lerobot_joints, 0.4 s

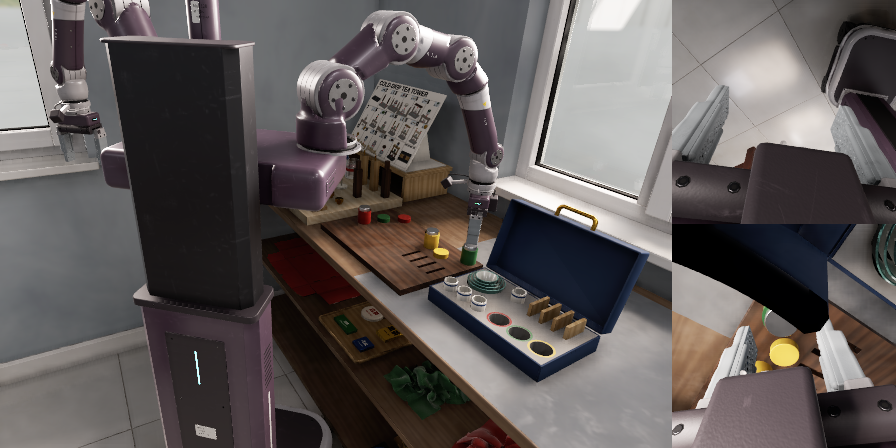R joints 50 53 39 61 0 27 45, 343 -522 105, 0 0 -100, -100 8 0, 55. L joints 66 31 17 110 0 23 -66, 204 517 258, 0 0 -100, 0 -100 0, 94. Torso joints 837. Base. Camera -825 -400 645, 89 19 -42, 22 -97 3
{"right_j1.pos": 49.8, "right_j2.pos": 53.1, "right_j3.pos": 38.8, "right_j4.pos": 61.4, "right_j5.pos": -0.1, "right_j6.pos": 26.5, "right_j7.pos": 44.8, "right_grip.pos": 58, "left_j1.pos": 66.4, "left_j2.pos": 30.9, "left_j3.pos": 16.6, "left_j4.pos": 110.0, "left_j5.pos": -0.1, "left_j6.pos": 22.7, "left_j7.pos": -66.4, "left_grip.pos": 100, "t1.pos": 836.5, "forward.pos": 0.0, "left.pos": 0.0, "turn_left.pos": 0.0}

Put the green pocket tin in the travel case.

{"right_j1.pos": 49.5, "right_j2.pos": 59.2, "right_j3.pos": 37.8, "right_j4.pos": 57.3, "right_j5.pos": -0.1, "right_j6.pos": 25.5, "right_j7.pos": 45.1, "right_grip.pos": 58, "left_j1.pos": 66.4, "left_j2.pos": 30.8, "left_j3.pos": 16.6, "left_j4.pos": 110.0, "left_j5.pos": 0.0, "left_j6.pos": 22.7, "left_j7.pos": -66.4, "left_grip.pos": 100, "t1.pos": 836.5, "forward.pos": 0.0, "left.pos": 0.0, "turn_left.pos": 0.0}
